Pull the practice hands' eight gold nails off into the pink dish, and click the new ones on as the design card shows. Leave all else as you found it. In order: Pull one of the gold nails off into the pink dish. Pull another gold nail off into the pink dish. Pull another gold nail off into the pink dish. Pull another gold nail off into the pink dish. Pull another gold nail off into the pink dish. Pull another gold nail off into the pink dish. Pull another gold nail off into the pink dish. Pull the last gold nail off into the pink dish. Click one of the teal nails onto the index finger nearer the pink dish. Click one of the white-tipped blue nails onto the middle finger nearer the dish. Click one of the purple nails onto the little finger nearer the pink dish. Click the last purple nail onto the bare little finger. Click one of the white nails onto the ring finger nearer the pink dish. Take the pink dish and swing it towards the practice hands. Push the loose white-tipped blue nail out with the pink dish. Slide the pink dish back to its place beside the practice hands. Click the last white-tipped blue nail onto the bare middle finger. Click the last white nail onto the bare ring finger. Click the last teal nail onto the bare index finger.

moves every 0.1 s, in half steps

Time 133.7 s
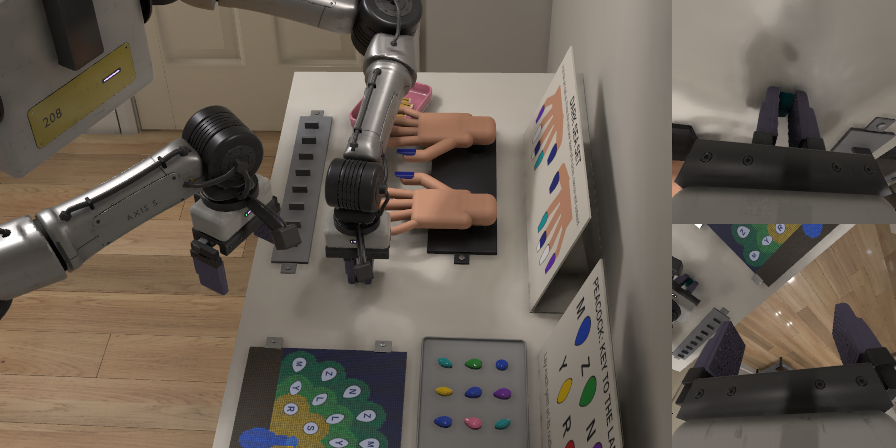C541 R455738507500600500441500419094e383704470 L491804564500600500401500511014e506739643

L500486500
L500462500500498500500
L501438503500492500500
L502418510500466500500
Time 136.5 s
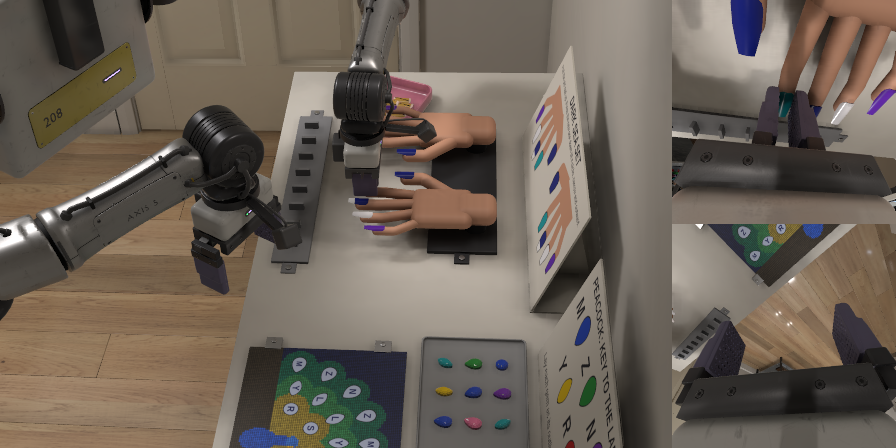C541 R455738507500600500441500419094e383704470 L494791601500600500490500401014e503733681

L496516503
L497508501
L500500500
L500498500
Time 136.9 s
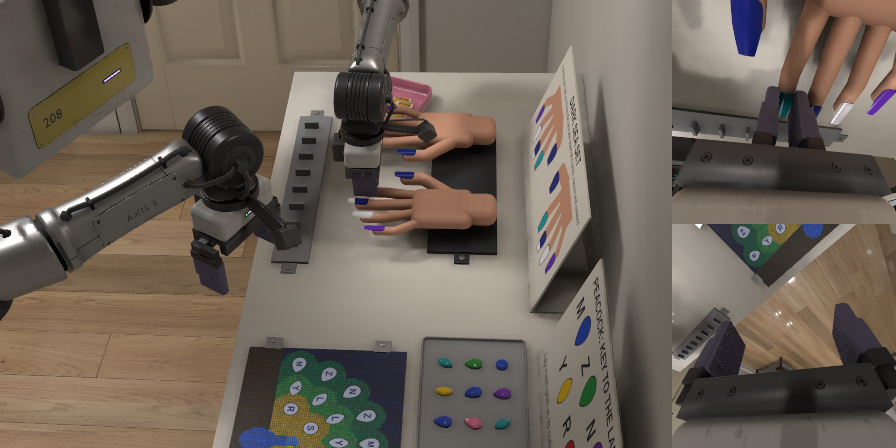C541 R455738507500600500441500419094e383704470 L494791601500600500490500401014e503733681

hold
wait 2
L500498500500500500510
L500498500500500500507
hold
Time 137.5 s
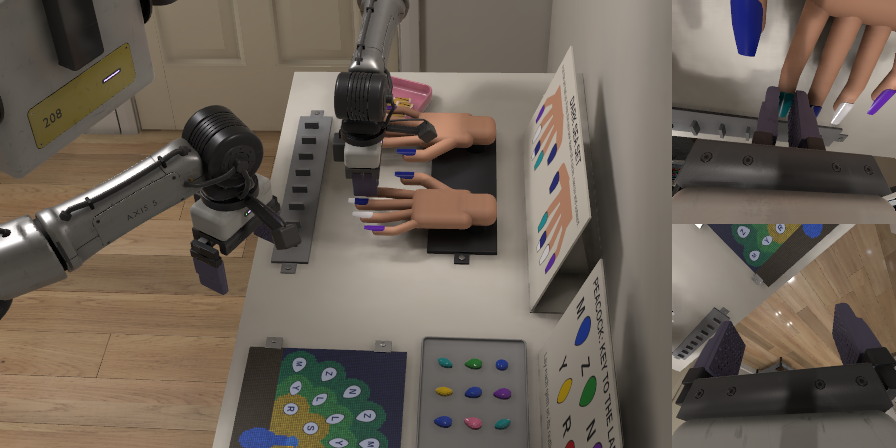C541 R455738507500600500441500419094e383704470 L494791601500600500490500401014e503733681

hold
hold
hold
L500498500
L500488500
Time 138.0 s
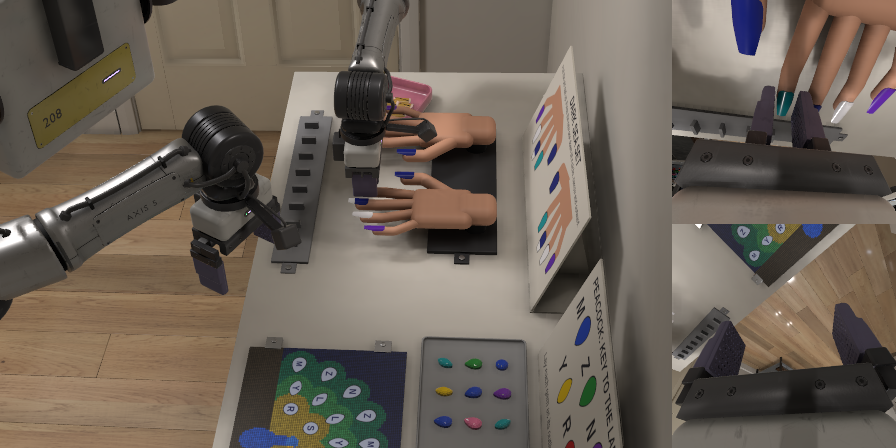C541 R455738507500600500441500419094e383704470 L494790601500600500490500401021e503733681

L500476500500500500539
L500460500
L495446502
L478424505
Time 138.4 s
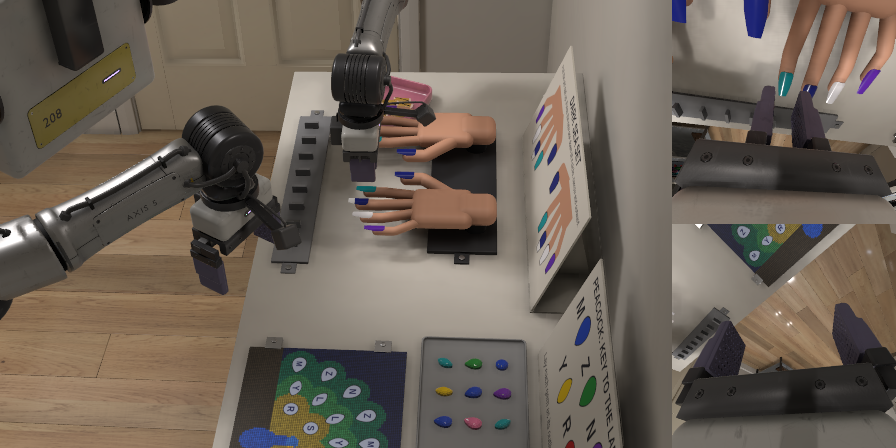C541 R455738507500600500441500419094e383704470 L493781601500600500490500401025e503730682

L459408507
L444408511e506460496
L441420512500500500500
L453442511
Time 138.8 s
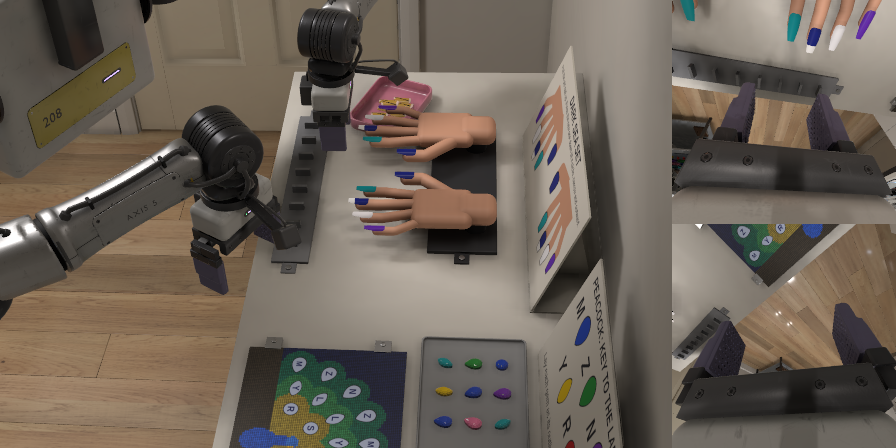C541 R455738507500600500441500419094e383704470 L483763603500600500490500401060e505723682

L468462507
L483482503
hold
hold
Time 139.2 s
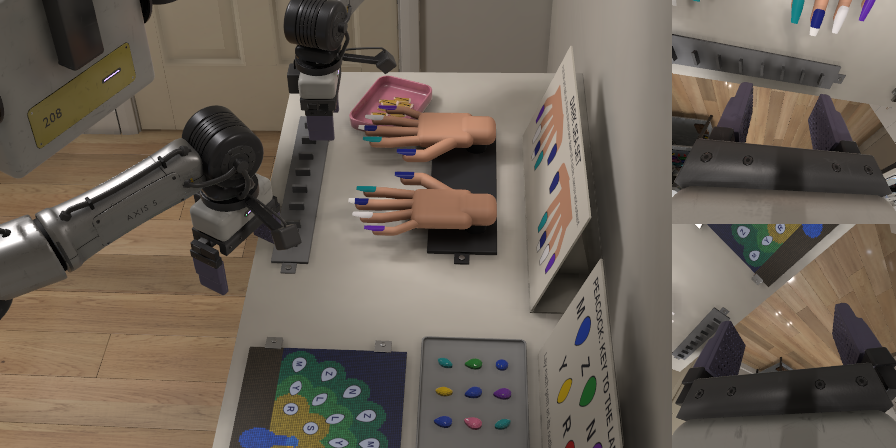C541 R455738507500600500441500419094e383704470 L480760604500600500490500401060e505721681

hold
hold
hold
hold
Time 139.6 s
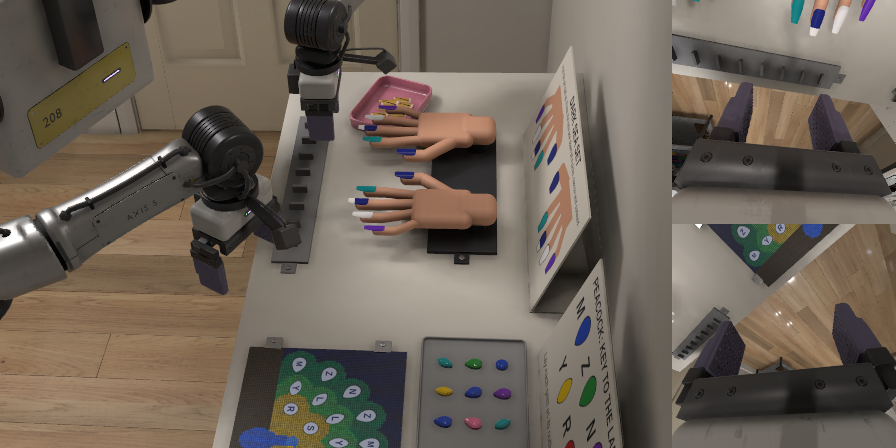C541 R455738507500600500441500419094e383704470 L480760604500600500490500401060e505721681

hold
hold
hold
hold
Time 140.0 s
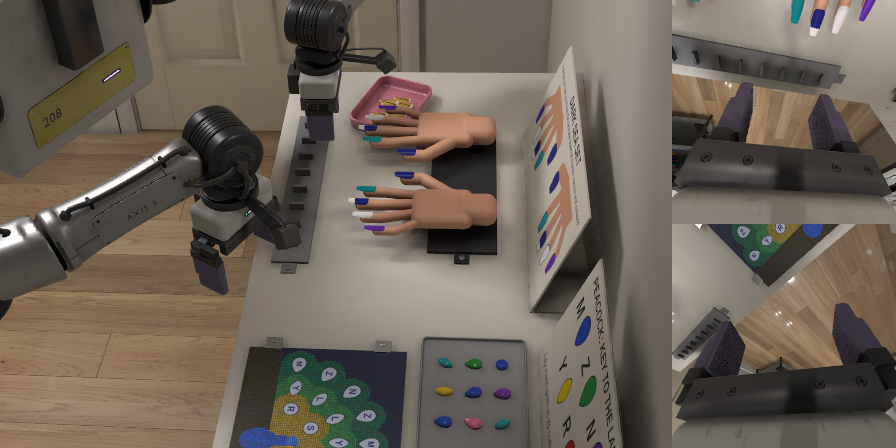C541 R455738507500600500441500419094e383704470 L480760604500600500490500401060e505721681

done
